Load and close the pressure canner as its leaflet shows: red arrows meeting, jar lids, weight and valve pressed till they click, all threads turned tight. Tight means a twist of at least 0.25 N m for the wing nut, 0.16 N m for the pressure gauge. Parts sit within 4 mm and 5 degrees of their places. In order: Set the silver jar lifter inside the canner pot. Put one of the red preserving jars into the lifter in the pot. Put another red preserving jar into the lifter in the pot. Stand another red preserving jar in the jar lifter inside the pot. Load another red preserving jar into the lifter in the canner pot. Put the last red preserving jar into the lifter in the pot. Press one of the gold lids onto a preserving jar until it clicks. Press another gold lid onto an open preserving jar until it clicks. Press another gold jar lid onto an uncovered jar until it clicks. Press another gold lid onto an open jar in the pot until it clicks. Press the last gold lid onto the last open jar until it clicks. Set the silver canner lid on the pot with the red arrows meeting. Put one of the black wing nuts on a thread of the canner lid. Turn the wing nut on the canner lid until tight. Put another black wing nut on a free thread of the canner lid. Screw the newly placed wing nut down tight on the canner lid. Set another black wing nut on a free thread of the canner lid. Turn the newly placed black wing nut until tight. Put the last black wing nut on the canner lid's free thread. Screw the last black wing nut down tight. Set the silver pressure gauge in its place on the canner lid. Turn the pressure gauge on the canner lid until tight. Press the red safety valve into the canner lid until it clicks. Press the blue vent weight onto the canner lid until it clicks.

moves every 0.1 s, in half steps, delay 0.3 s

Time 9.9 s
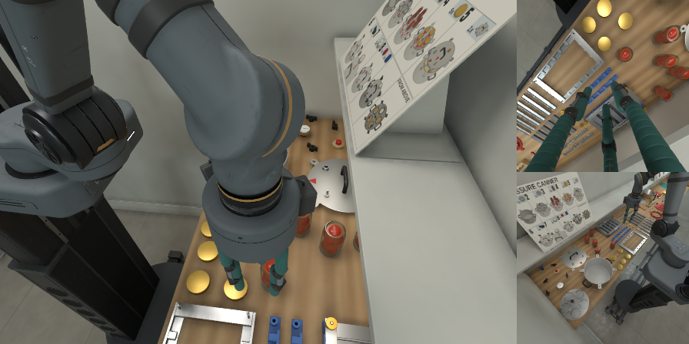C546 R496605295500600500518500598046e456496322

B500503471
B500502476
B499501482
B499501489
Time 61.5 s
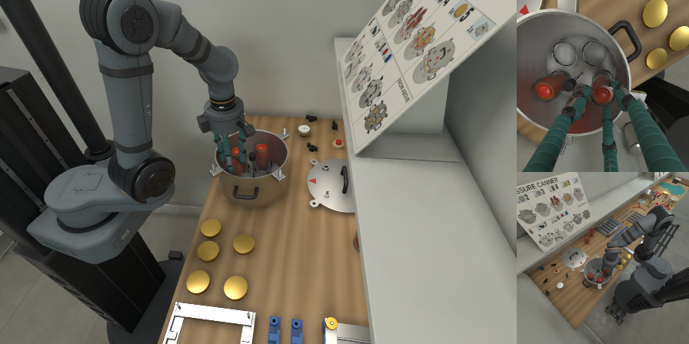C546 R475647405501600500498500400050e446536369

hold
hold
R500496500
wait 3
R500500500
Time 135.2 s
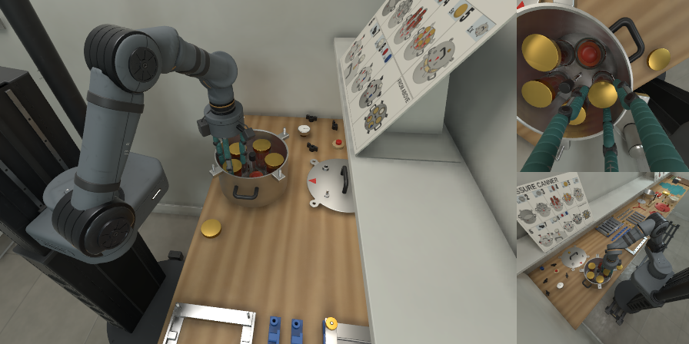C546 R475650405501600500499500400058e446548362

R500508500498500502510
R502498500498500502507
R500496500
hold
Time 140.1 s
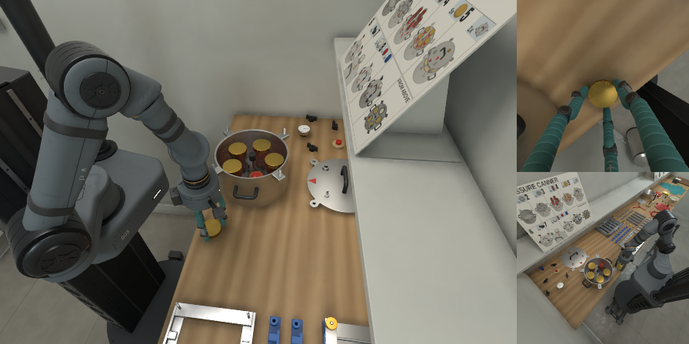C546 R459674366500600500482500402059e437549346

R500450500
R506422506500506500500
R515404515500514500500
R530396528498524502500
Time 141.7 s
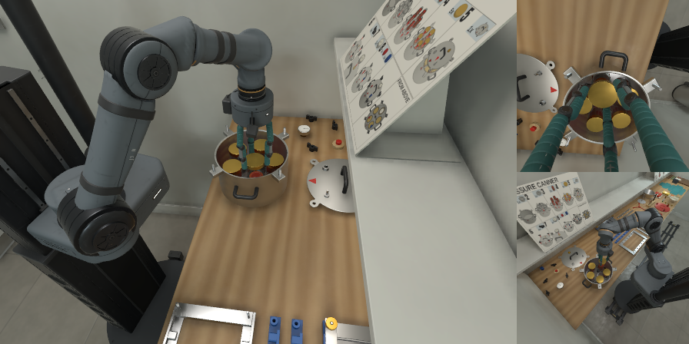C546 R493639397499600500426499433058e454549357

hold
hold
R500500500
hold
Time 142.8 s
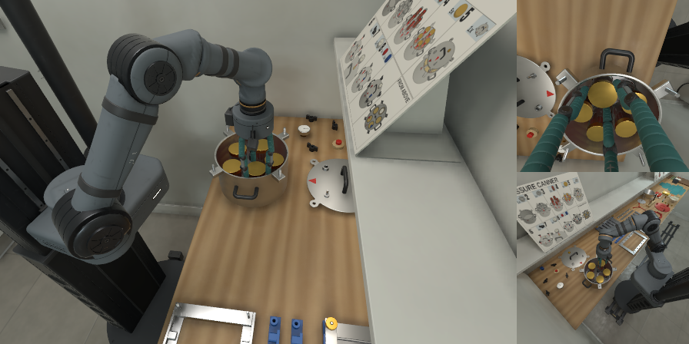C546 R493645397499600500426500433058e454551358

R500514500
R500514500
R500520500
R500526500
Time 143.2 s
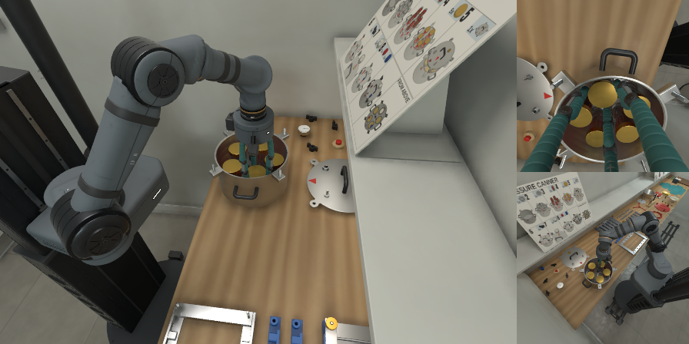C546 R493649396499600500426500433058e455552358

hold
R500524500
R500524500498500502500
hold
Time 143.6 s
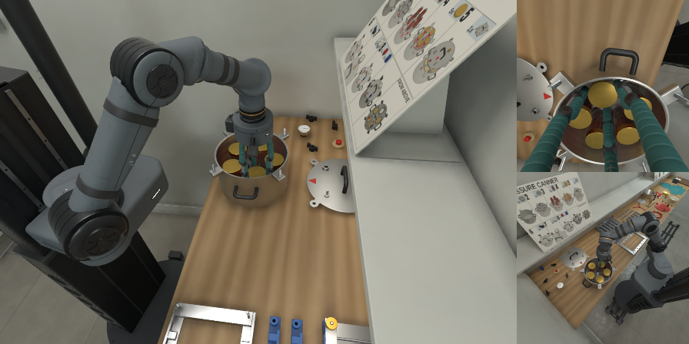C546 R493650396500600501426501433058e455553358

hold
hold
R500508500498500502510
R500498500498500502507
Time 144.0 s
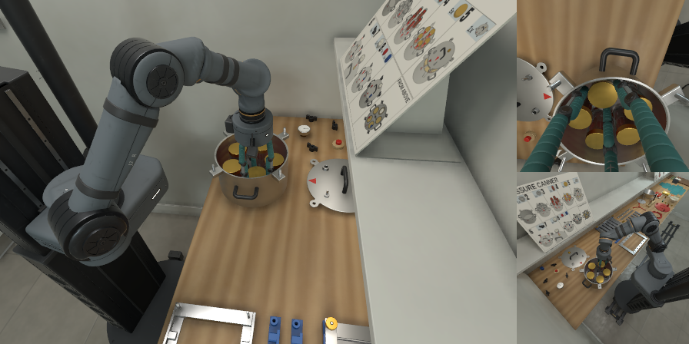C546 R493650396501600501425501433058e455553358

R500496500
hold
hold
hold
R500500500
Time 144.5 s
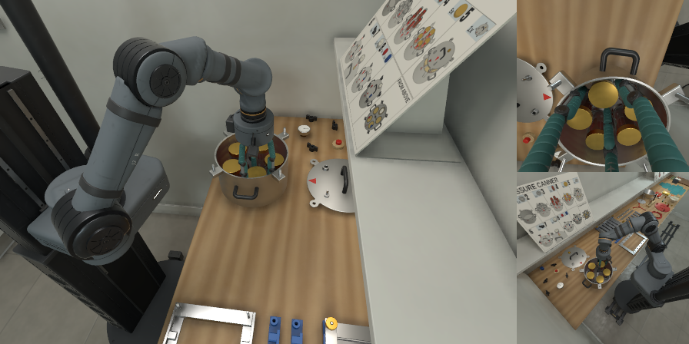C546 R494650397500600500425500433065e455553359

hold
hold
hold
R500474500
R502448500
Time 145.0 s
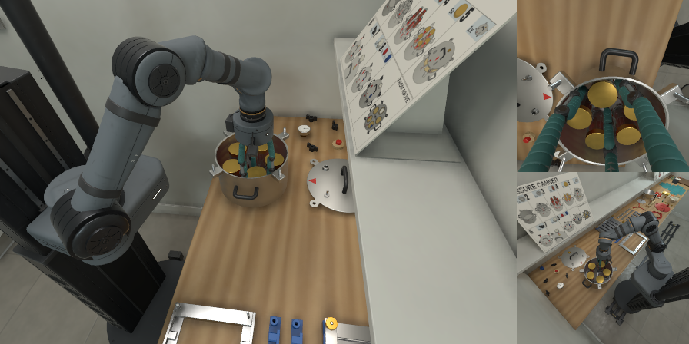C546 R493650396500600500425500433065e455553359

R510432503500498498500
R526432506500496494500
R567456514501490488500e521508509
R607486523499486480500
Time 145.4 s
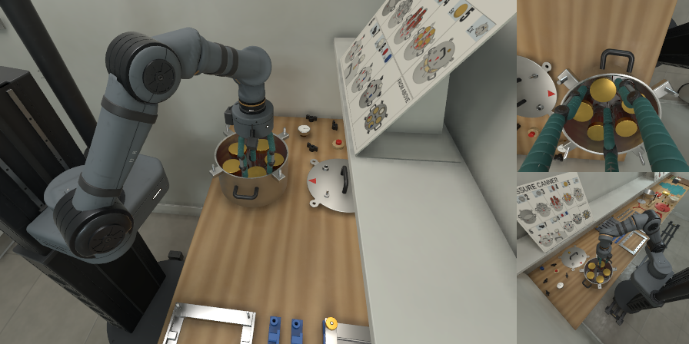C546 R494642396500600500426500433065e454550357

R629508522500486476500
R631518518500488476500
R627532514498488476500
R621544514498488476500
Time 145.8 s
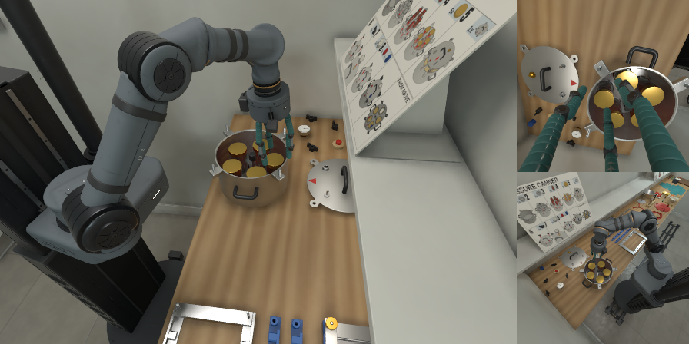C546 R511634400511599501432508428065e458551359

R609554515500490476500
R597558514500494474500
R579552511502494476500e522554507
R561544510503494480500
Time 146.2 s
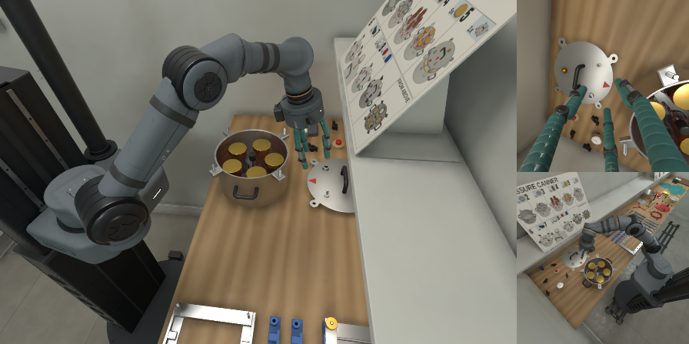C546 R537642403526596501440517422065e471560366

R546534505503496484500
R532522504503498488500
R514512503
R504504502502500496500
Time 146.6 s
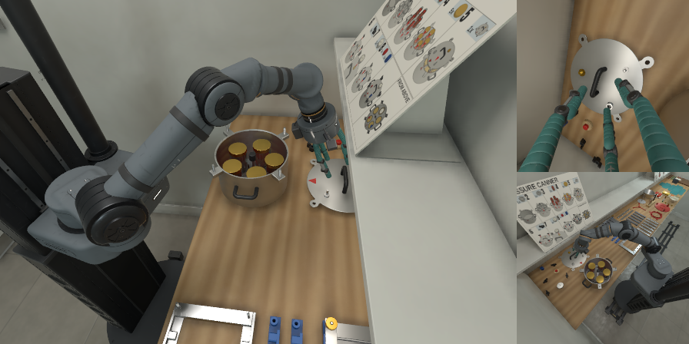C546 R554653405541591503447526419065e478572369

hold
hold
hold
R506510500500500500480
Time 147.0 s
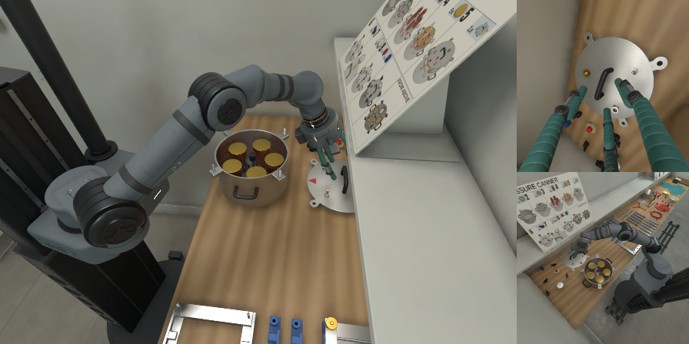C546 R556655406544590504448529420065e478574369

R514520503
R520530505
R520534505
R518530503
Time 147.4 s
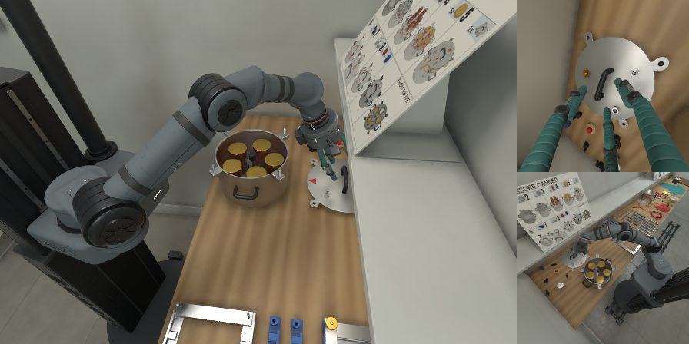C546 R557656405544590504448529420062e478574369

R514524501
R510520501
R506512502
R502506500
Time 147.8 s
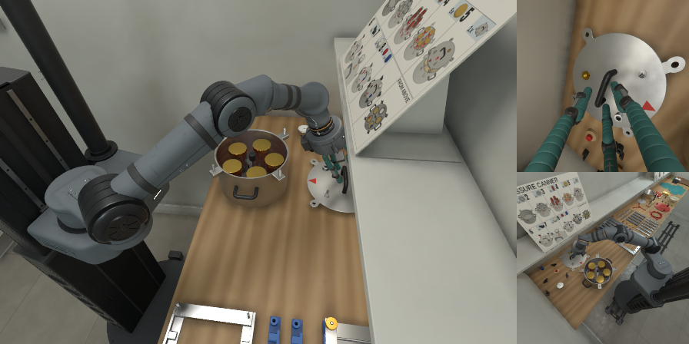C546 R561663406544590504448529420045e482579371

hold
hold
R502502500500500500466
R504504500
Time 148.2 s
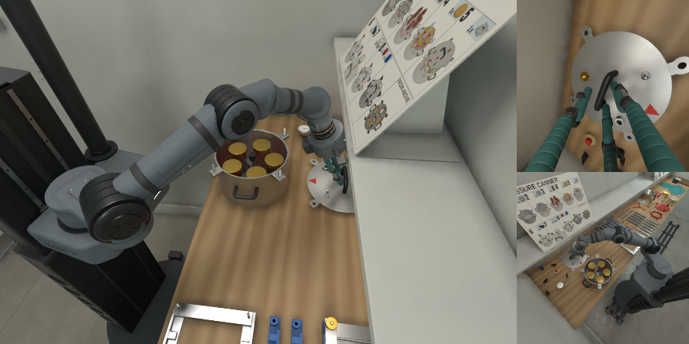C546 R562665407544590504448529420045e484582372

R502504500
hold
hold
R502498502502500500500
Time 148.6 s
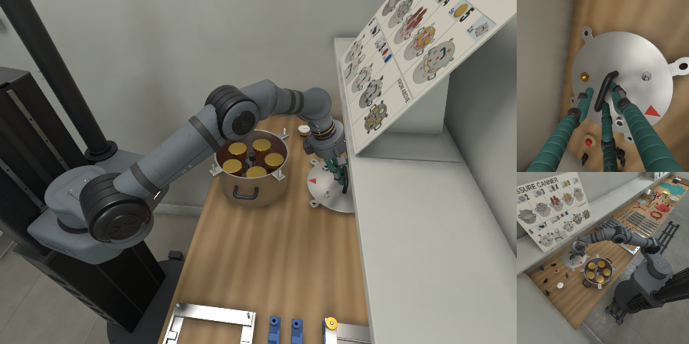C546 R563666407544590504448529420035e484582372

hold
hold
R498474500
R490450495500502498500
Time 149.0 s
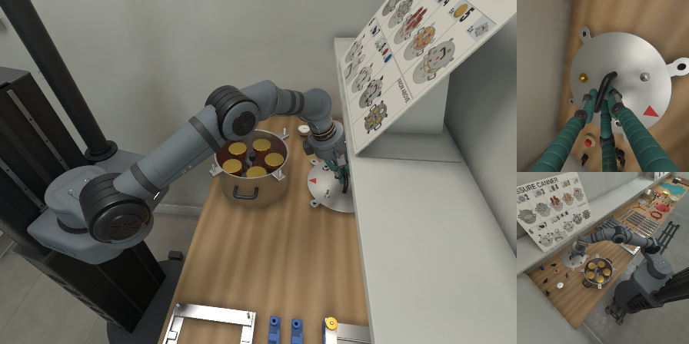C546 R562666406543590504447529420023e484582372

R473424478500506498500
R450412461500510498500
R441398448500510498500
R443390444500510500500e443428452
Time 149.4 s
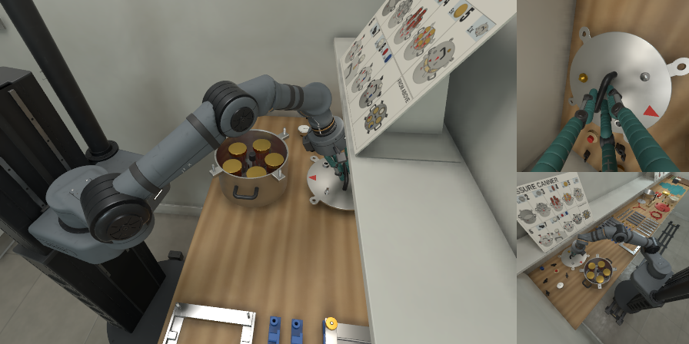C546 R560658404543590503446528421022e481576370

R453386447500508502500
R459386455500506500500
R456384467
R445392484502498500500
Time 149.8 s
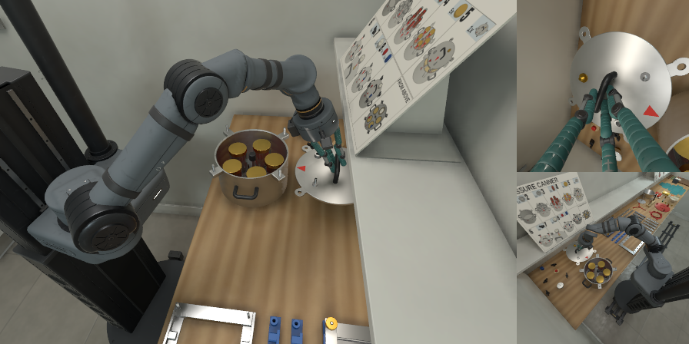C546 R549639394543590500441529425022e471564362

R423430519500494500500
R405474552500494500500
R395502570500494500500
R395512572500492500500e449494517
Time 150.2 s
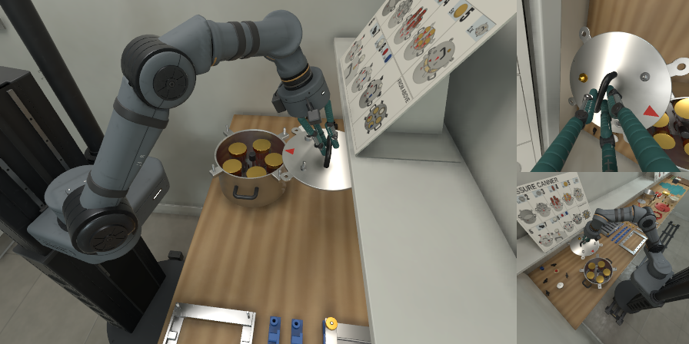C546 R538617388543590500440529425022e460550354

R404514566500492500500
R414510561500492502500
R430508556
R445508549500496500500
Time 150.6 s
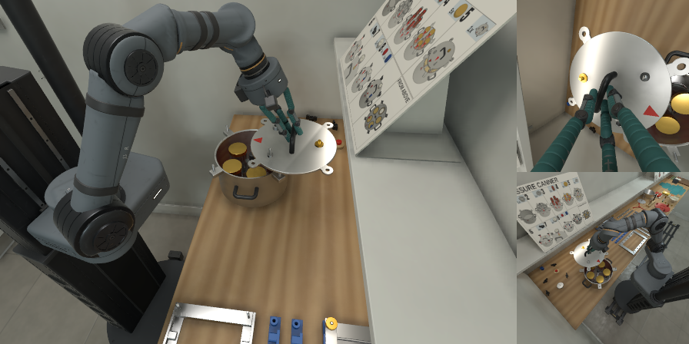C546 R514619405544590502444529422022e446546357

R460506536
R473504522502496500500
R485500509
R496496500500500500500
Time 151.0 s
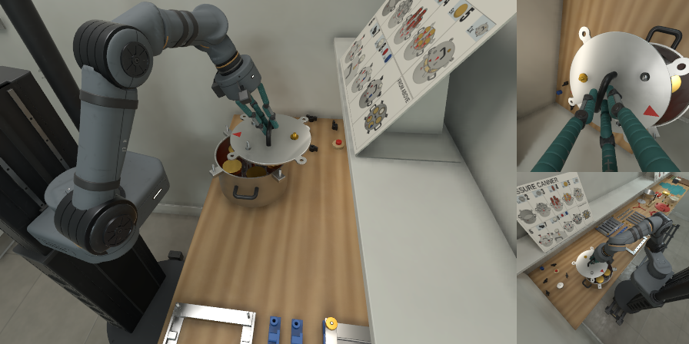C546 R502622415544590503447528420022e442546361

hold
hold
R498494500
hold
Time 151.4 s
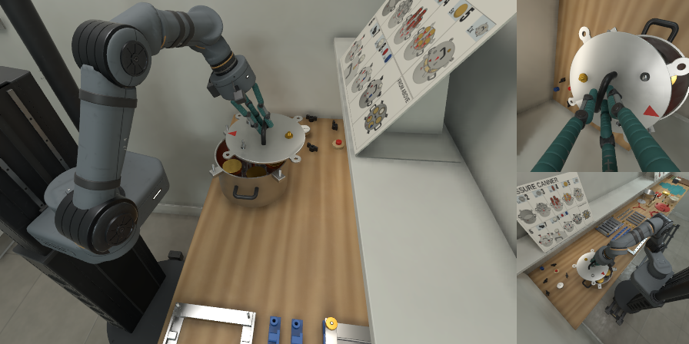C546 R500623417543590504447528420022e441546363

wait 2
R486496495
R474498492
R465500488
R463500488498500500500
R467502488
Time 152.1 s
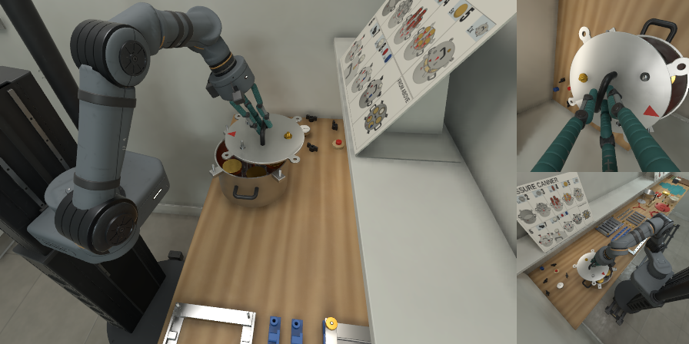C546 R497623416543590504447529420022e440546361

R473502490
R480502493
R488502495
hold
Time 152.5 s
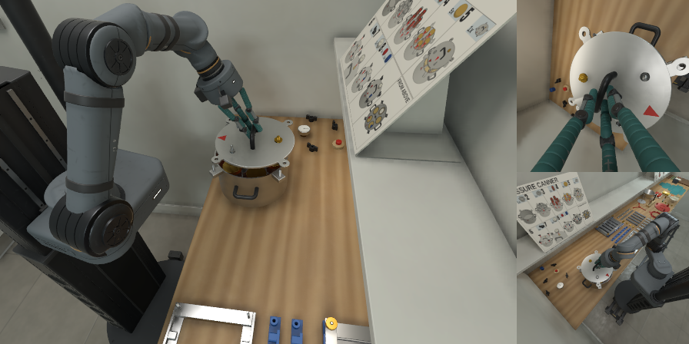C546 R490625414543590503447528420022e436544359

R496496500
R496494500500500500500
hold
hold
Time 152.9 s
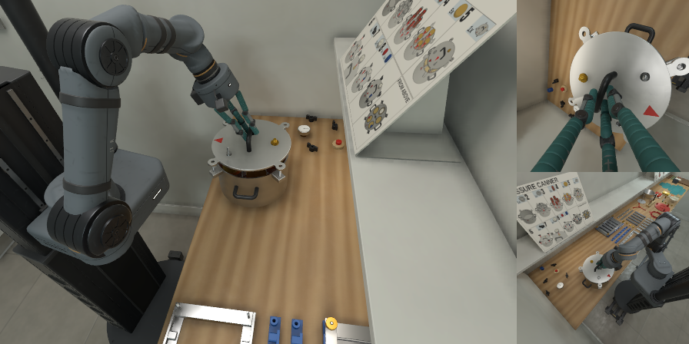C546 R489626413543590503447528420022e435544359

hold
R500498500
R498500500
R498500500
R498498500
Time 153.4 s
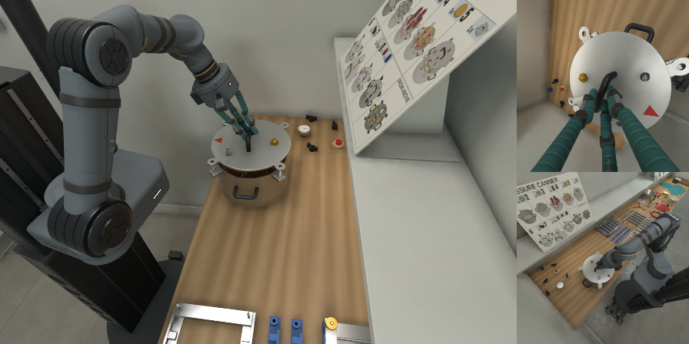C546 R489626413543590503447528420022e435544359

R498500500
R498500498
R498502498
R498504500
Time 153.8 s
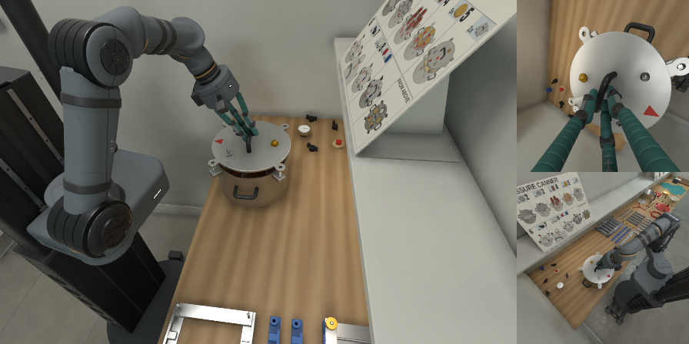C546 R489627414543590503447528420022e435545359

R498506500
R498506500
R498504498
R498504498
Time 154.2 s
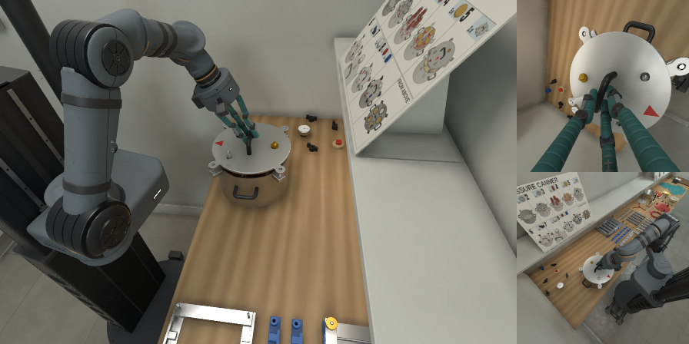C546 R489630414543590503447528420022e435545360

R498506500
R496506500
R496504500
R498504500
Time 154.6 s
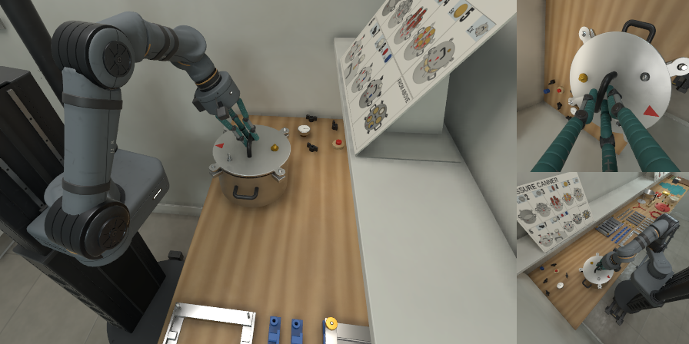C546 R489632413543590503447528420022e435546360

R498504500
R498502498
hold
hold
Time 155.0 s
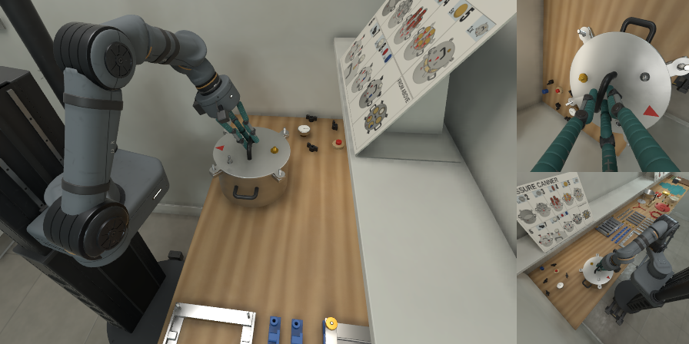C546 R489634414543590504447528420022e435546361

R498504498498500500523
R498502498
R498500500
hold
hold
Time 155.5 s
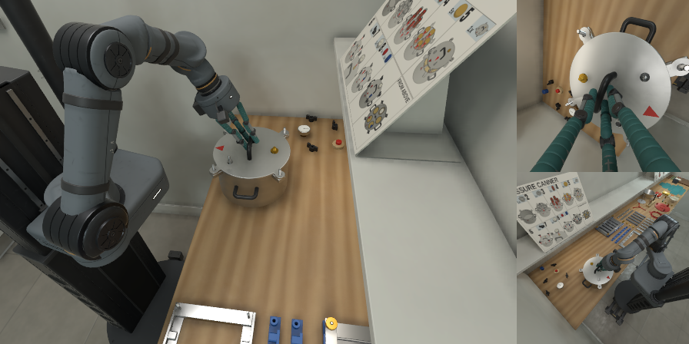C546 R489634413543590503447528420029e435546361

hold
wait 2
R496476500500500500524
R492452499502502502500
R497440508512516503500
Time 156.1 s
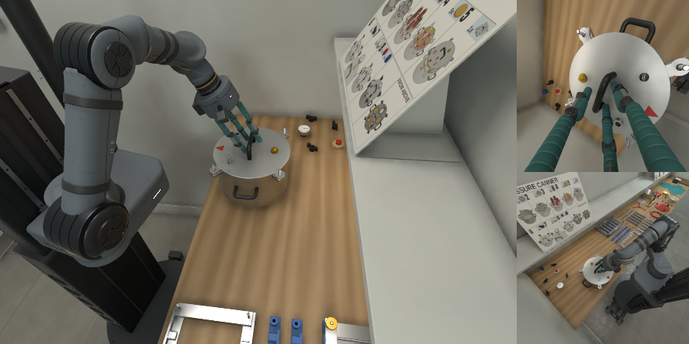C546 R489634413543590503447528420045e435546361

R511442519524532504500
R534456532536552504500
R553472541544568507500
R571488549548574507500
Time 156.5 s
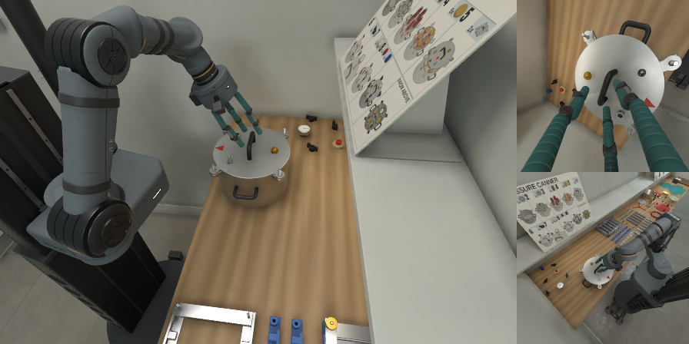C546 R488625414542590504443530424061e435544358

R583502549550576507500
R591520544548578507500
R596534538546580509500
R590542530544580509500
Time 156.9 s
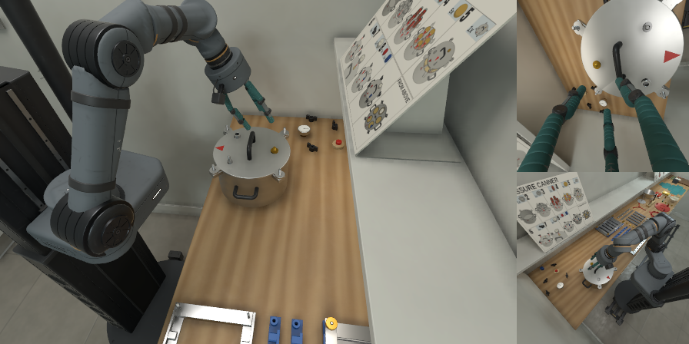C546 R499619423542590512415544470069e440547362

R581544519543582511500
R568538508543582513500e543556521
R560534498541582515500
R553534489539582516500
